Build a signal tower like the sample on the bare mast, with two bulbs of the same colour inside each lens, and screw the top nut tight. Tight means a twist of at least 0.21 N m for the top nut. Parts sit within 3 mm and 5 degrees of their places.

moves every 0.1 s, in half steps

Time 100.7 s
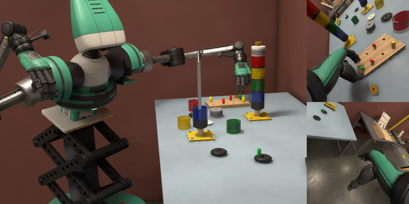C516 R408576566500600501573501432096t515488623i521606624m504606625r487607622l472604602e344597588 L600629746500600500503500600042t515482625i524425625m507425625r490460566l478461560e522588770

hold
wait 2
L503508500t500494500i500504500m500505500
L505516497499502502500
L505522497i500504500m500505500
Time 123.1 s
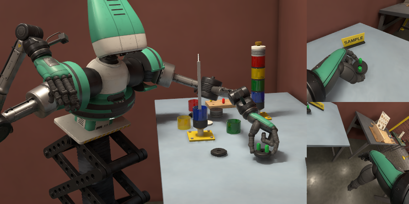C516 R430576531500600501573501432096t515488623i521606624m504606625r487607622l472604602e367597553 L584634570479584450408500538034t515487624i515420625m506456564r490459557l478459552e555610687

L464394497500514500500i501513499m500499498r499499499l500499498
L441404496500522500500e511464496
L427412495500528500500
L423414494500530500500i501514498r500499499
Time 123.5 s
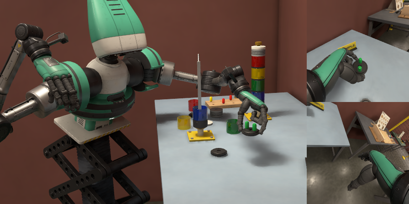C516 R430576531500600501573501432096t515488623i521606624m504606625r487607622l472604602e367597553 L572615569472584453414500552034t515486624i515419625m506455563r490458557l478458551e557604686

L420416494500532500500
L420416494500532500500
L421416493500530500500t502487499
L424418492502530501500
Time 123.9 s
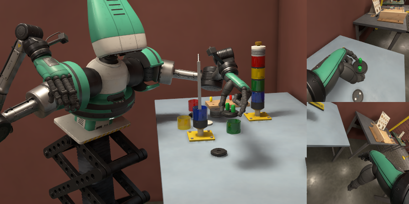C516 R430576531500600501573501432096t515488623i521606624m504606625r487607622l472604602e367597553 L555598568463584460427500569034t515487624i515420625m506455563r490458556l478458551e558599682

L431428493500526503500
L444440496499522502500e499472476
L460458499500516500500
L476474498500510500500
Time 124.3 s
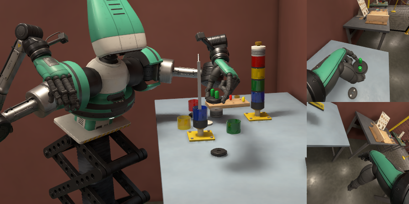C516 R430576531500600501573501432096t515488623i521606624m504606625r487607622l472604602e367597553 L544587568458584466438500578035t516487624i515420625m506455563r490458556l478458551e557593676

L490490500
L497496500
hold
hold
B500500501
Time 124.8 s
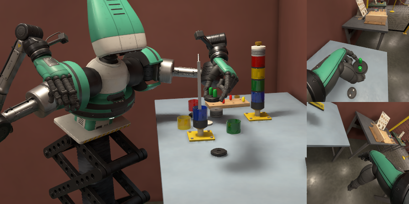C516 R430576531500600501573501432096t515488623i521606624m504606625r487607622l472604602e367597553 L544586568457584467439500579035t516487624i515420625m506455563r490458556l478458551e557593676

B500502508
B498505520
B497508536
B495511550
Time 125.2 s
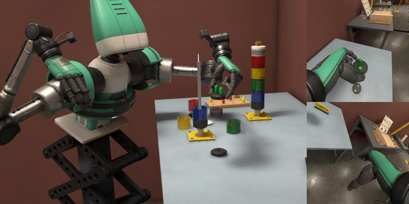C516 R441576533500600501578501437096t515488623i521606624m504606625r487607622l472604602e374598552 L551586578460584464433500574035t516487624i515420625m506455563r490458556l478458551e557593684

B494514562
B493517570
B493517576
B492518578
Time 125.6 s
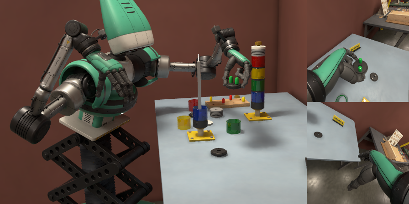C516 R470576545499600501589501454096t515488623i521606624m504606625r487607622l472604602e399597550 L569587611467584456420500560035t516487624i515420625m506455563r490458556l478458551e554593715

B492517577
B493517572
B494514564
B495512553
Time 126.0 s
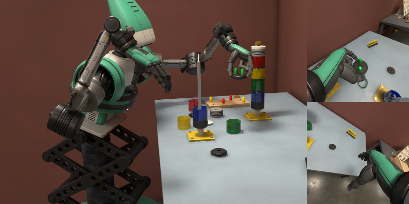C516 R495576563499600501596501472096t515488623i521606624m504606625r487607622l472604602e426597553 L580586646476584451410500543035t516487624i515420625m506455563r490458556l478458551e545593746

B497509539
B498506524
hold
hold
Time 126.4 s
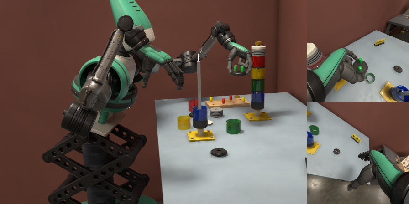C516 R502576569499600501598501478096t515488623i521606624m504606625r487607622l472604602e436597556 L582586657479584449407500537035t516487624i515420625m506455563r490458556l478458551e539593758

hold
hold
hold
hold
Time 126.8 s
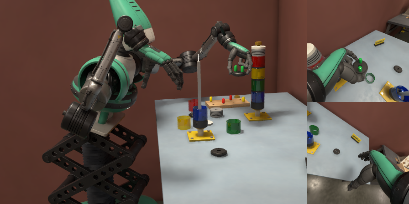C516 R502576568499600501598501478096t515488623i521606624m504606625r487607622l472604602e436597556 L582586657479584449407500538035t516487624i515420625m506455563r490458556l478458551e539593757

hold
L494490495500506500500
L488480490500514500500
L479464481500526500500
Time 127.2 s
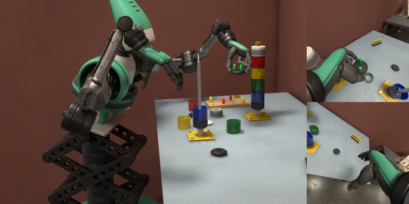C516 R502576568499600501597501478096t515488623i521606624m504606625r487607622l472604602e436597556 L580584656476584451410500544035t516487624i515420625m506455563r490458556l478458551e540592756

L473454476500534500500
L467444471500538500500
L467444471500540500500
L465444470498540499500
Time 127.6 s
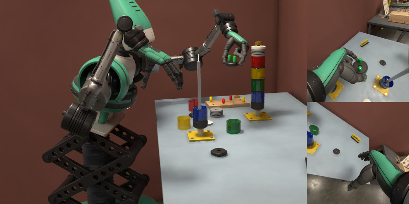C516 R502576568499600501597501478096t515488623i521606624m504606625r487607622l472604602e436597556 L573573650464584459425500566035t516487625i515420625m506455563r490458556l478458551e542587748

L467446471498540499500
L465446470500540500500t501485498i501513499r500499500
L464444468499540502500
L452444464499538502500
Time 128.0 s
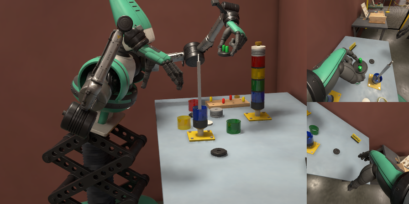C516 R502576568499600501597501478096t515488623i521606624m504606625r487607622l472604602e436597556 L565562644454584471446500584034t516486624i515419625m506455563r490457556l478458551e543580736

L442448461500536500500
L433460462500528500500
L435474466500520500500
L449486477
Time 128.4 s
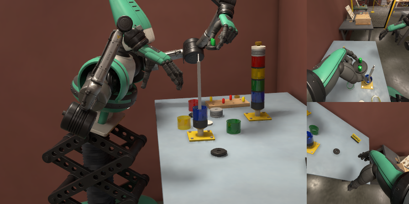C516 R502576568499600501597501478096t515488623i521606624m504606625r487607622l472604602e436597556 L552555637449584480463500593034t516486624i515419625m506455563r490457556l478458551e542574726

L467494486
L484498495
hold
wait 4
L499500502500502500500
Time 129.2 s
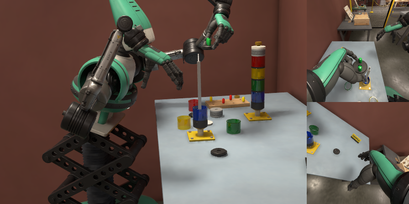C516 R502576568499600501597501478096t515488623i521606624m504606625r487607622l472604602e436597556 L549555636449584480463500593034t516486624i515419625m506455563r490457556l478458551e542574725

hold
Lt500487498i501515498
L500498500
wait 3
L486502499e501500508
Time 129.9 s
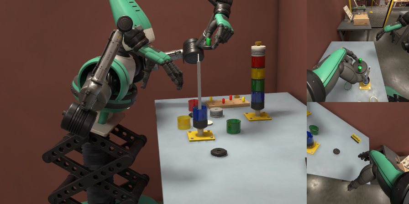C516 R502576568499600501597501478096t515488623i521606624m504606625r487607622l472604602e436597556 L549555636449584480464500593034t516487624i515420625m506455563r490457556l478458551e542574724

L469504493
L455506489499498502500
L449508487497500503500
L462510490
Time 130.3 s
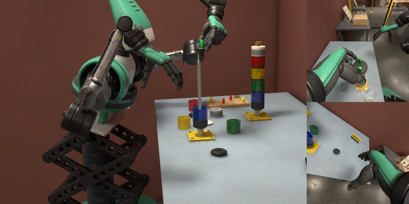C516 R502576568499600501597501478096t515488623i521606624m504606625r487607622l472604602e436597556 L542557634449583480463500593034t516487624i515420625m506455563r490457556l478458551e542576726

L481512495
L496512499
L500510500
hold
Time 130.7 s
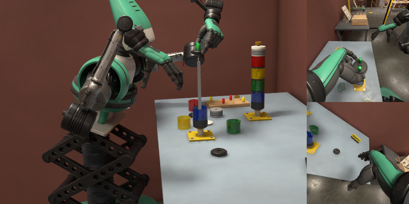C516 R502576568499600501597501478096t515488623i521606624m504606625r487607622l472604602e436597556 L539559633448583479464500593034t516487624i515420625m506455563r490457556l478458551e542578726

L500502500
hold
hold
hold
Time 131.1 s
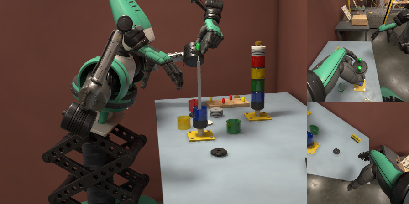C516 R502576568499600501597501478096t515488623i521606624m504606625r487607622l472604602e436597556 L539559633448583479464500593034t516487624i515420625m506455563r490457556l478458551e542578726

L500496500
L500492500
L499494502
L497498503
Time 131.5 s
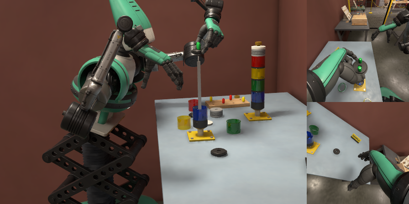C516 R502576568499600501597501478096t515488623i521606624m504606625r487607622l472604602e436597556 L539558633448583480464500593034t516487624i515420625m506455563r490457556l478458551e542578726

L497504503
L499506502
hold
hold
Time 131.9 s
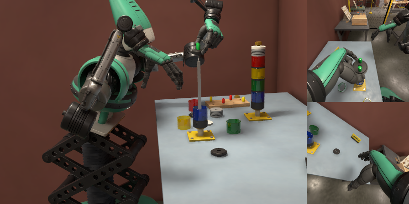C516 R502576568499600501597501478096t515488623i521606624m504606625r487607622l472604602e436597556 L539559634448583479464500593034t516487624i515420625m506455563r490457556l478458551e542578727

hold
hold
L500502500
hold
hold
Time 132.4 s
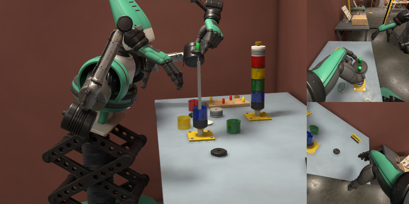C516 R502576568499600501597501478096t515488623i521606624m504606625r487607622l472604602e436597556 L539559634448583479464500593034t516487624i515420625m506455563r490457556l478458551e542579727

L500496500
L500490500
L500492497
L498498496
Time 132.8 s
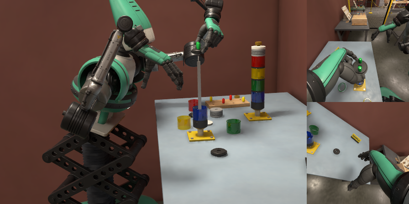C516 R502576568499600501597501478096t515488623i521606624m504606625r487607622l472604602e436597556 L539558634448583479464500593034t516487624i515420625m506455563r490457556l478458551e542578726

L500506497
L501508498
L500506500
hold
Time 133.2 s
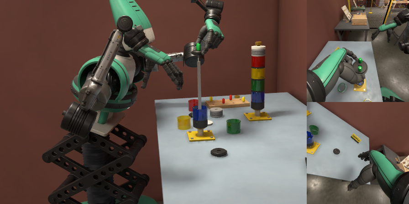C516 R502576568499600501597501478096t515488623i521606624m504606625r487607622l472604602e436597556 L539559633448583479464500593034t516487624i515420625m506455563r490457556l478458551e542578726

hold
hold
hold
L500512500
L500526500
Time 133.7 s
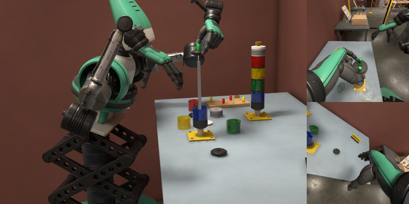C516 R502576568499600501597501478096t515488623i521606624m504606625r487607622l472604602e436597556 L539560633448583479464500593034t516487624i515420625m506455563r490457556l478458551e542579726

L500534500
L500534503
L499534502
L500540500
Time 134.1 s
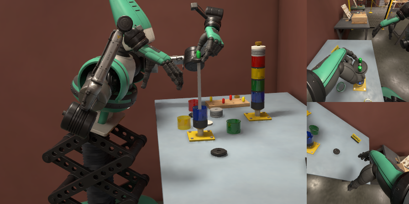C516 R502576568499600501597501478096t515488623i521606624m504606625r487607622l472604602e436597556 L539567633448583479464500593034t516487624i515420625m506455563r490457556l478458551e543584728

L500560500e501536521
L500580500
L500592500
L500594500
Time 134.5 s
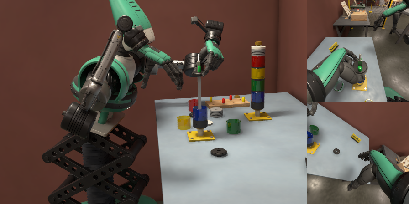C516 R502576568499600501597501478096t515488623i521606624m504606625r487607622l472604602e436597556 L539582633448583479464500593034t516487624i515420625m506455563r490457556l478458551e543594733

L499596502
L502592501
L500584500
L500570500
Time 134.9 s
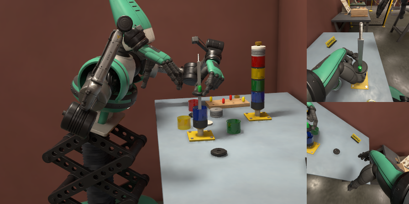C516 R502576568499600501597501478096t515488623i521606624m504606625r487607622l472604602e436597556 L540601633448583479464500593034t516487624i515420625m506455563r490457556l478458551e540605737

L500552500e492522517
L500532500
L499514502
hold
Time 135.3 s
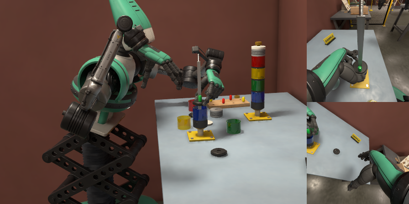C516 R502576568499600501597501478096t515488623i521606624m504606625r487607622l472604602e436597556 L540609633448583479464500593034t516487624i515420625m506455563r490457556l478458551e539608739

hold
L500498500
hold
hold
L500506500
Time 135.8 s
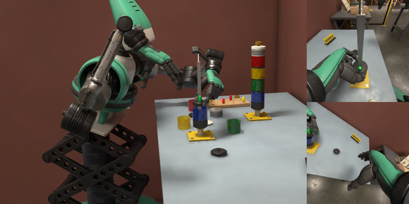C516 R502576568499600501597501478096t515488623i521606624m504606625r487607622l472604602e436597556 L540609633448583479464500593034t516487624i515420625m506455563r490457556l478458551e539608739

L500516500
L500520500
L502516501
L500508503
